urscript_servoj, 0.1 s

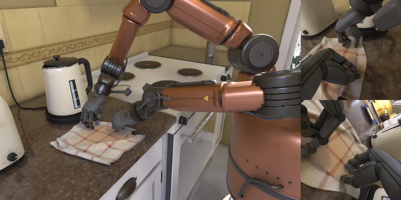R joints 54 36 -26 99 84 42 -145, 274 -614 928, 2 -12 -99, 100 0 2, 16, tips 12 25 104, 18 53 106, 3 54 105, -10 54 103. L joints -43 108 56 50 -97 27 73, 229 -523 931, -43 -38 -82, -70 71 3, 0, tips 12 -30 105, 14 -49 106, 5 -37 63, -8 -34 56. Torso joints 204. Camera 740 -80 1353, -76 -48 -43, -53 85 0
servoj([0.9358, 0.6299, -0.4556, 1.7251, 1.4669, 0.7364, -2.5260]) # right
rq_move(205) # right
set_thumb([0.012, 0.025, 0.104]) # right
set_index([0.018, 0.053, 0.106]) # right
set_middle([0.003, 0.054, 0.105]) # right
set_ring([-0.010, 0.054, 0.103]) # right
servoj([-0.7500, 1.8773, 0.9816, 0.8662, -1.6921, 0.4704, 1.2802]) # left
rq_move(255) # left
set_thumb([0.012, -0.030, 0.105]) # left
set_index([0.014, -0.049, 0.106]) # left
set_middle([0.005, -0.037, 0.063]) # left
set_ring([-0.008, -0.034, 0.056]) # left
set_torso([0.204])

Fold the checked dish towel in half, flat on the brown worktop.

servoj([0.9373, 0.6360, -0.4554, 1.7209, 1.4659, 0.7362, -2.5244]) # right
rq_move(202) # right
set_thumb([0.013, 0.024, 0.104]) # right
set_index([0.018, 0.054, 0.106]) # right
servoj([-0.7651, 1.9124, 0.9965, 0.8094, -1.6511, 0.4597, 1.2065]) # left
set_thumb([0.013, -0.030, 0.105]) # left
